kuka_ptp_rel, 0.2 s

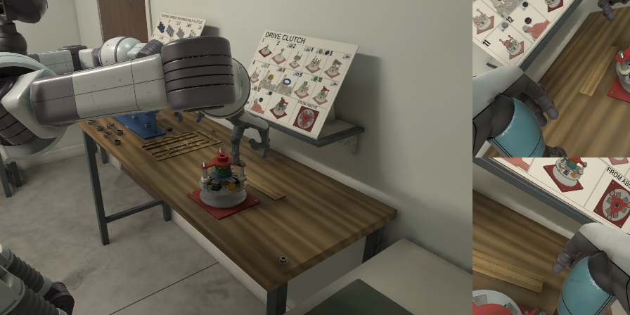R joints -35 120 46 124 56 -59 84, 666 -288 167, 0 0 -100, 99 -17 0, 53, tips 21 6 153, 21 104 155, 9 54 93. L joints 101 47 -76 123 62 -72 45, 641 50 206, 0 1 -100, -85 52 0, 44, tips 22 -26 153, 33 -90 155, 9 -90 155. Torso joints 491. Base. Camera -63 -1185 702, 54 73 -42, 80 -60 0

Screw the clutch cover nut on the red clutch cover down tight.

R: PTP_REL {A1 0.48, A2 -0.47, A3 -0.17, A4 2.13, A5 -0.72, A6 -1.12, A7 1.42}
R: GRIP(52.2)
R: SET_thumb({thumb_x 0.5, thumb_y 2.3, thumb_z 0.0})
L: PTP_REL {A1 0.06, A2 -0.04, A3 0.01, A4 0.20, A5 -0.08, A6 -0.15, A7 0.19}
L: GRIP(43.7)
